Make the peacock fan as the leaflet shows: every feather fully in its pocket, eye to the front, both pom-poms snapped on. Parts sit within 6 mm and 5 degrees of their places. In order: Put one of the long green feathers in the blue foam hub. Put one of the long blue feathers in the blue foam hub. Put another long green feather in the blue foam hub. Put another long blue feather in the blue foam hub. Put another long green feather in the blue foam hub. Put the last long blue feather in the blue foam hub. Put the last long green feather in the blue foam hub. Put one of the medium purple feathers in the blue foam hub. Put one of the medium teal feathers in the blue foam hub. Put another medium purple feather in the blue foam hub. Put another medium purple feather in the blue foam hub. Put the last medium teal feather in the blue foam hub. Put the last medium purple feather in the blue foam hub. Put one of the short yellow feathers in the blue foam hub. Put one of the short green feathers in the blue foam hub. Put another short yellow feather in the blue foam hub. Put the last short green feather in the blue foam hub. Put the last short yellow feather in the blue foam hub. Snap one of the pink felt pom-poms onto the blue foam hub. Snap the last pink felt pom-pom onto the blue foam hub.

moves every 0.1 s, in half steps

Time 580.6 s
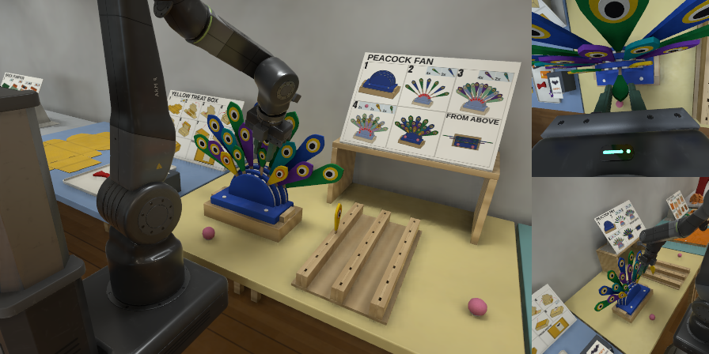C523 R499580472489589543580534451029e446470402

R502510514
R510498518
R514492519
R517492522
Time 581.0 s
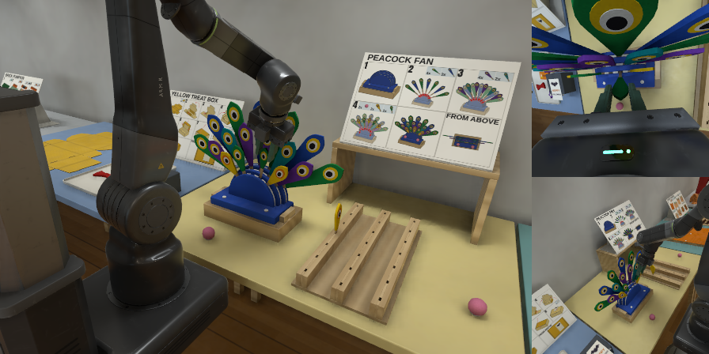C523 R501580475488590542580534451029e449471406

R517494522
R515494522
R513496523
R513498521
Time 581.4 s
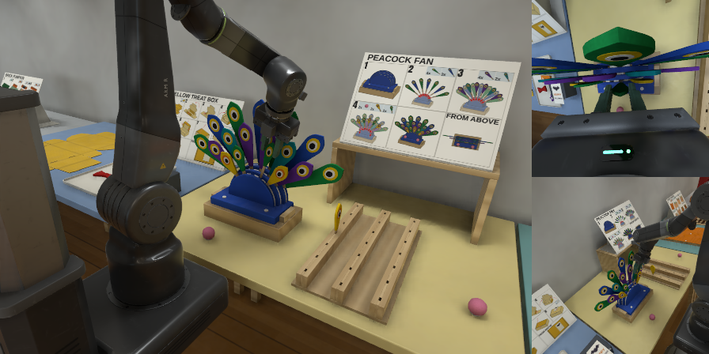C523 R504579480488590542580534451029e452471409

R508500512
R503498503502500499500
hold
R499498498500500500500
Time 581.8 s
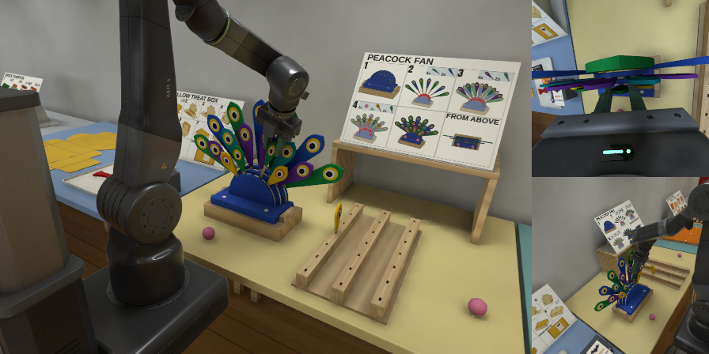C523 R505579482488590543580534451029e453472410

hold
hold
R497502499504502499500
R495504497505504496500
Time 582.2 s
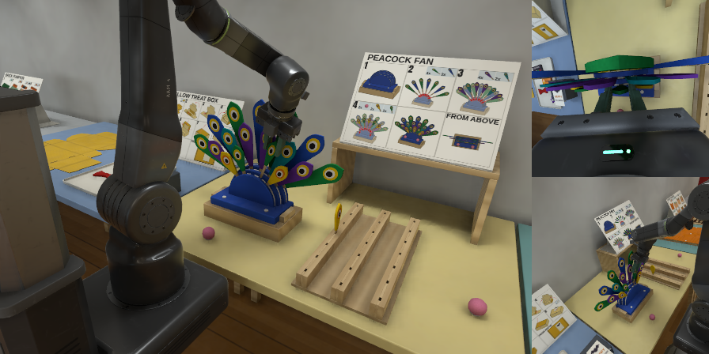C523 R505580482488589543580534451029e453472410

R493508498
R492516502502500499500
R491528505
R489534505
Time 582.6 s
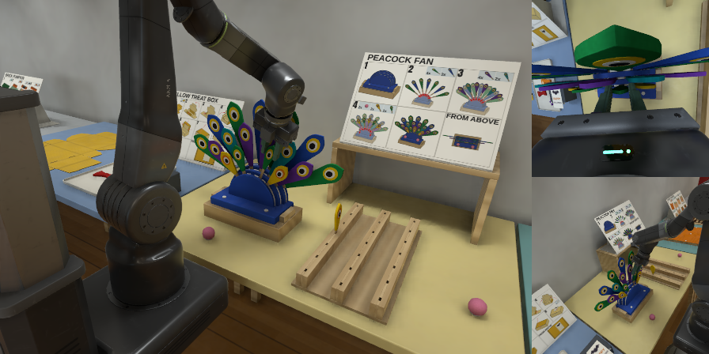C523 R504583482490589545580534451029e453472411

R489530505
R491524505
R494514502
hold
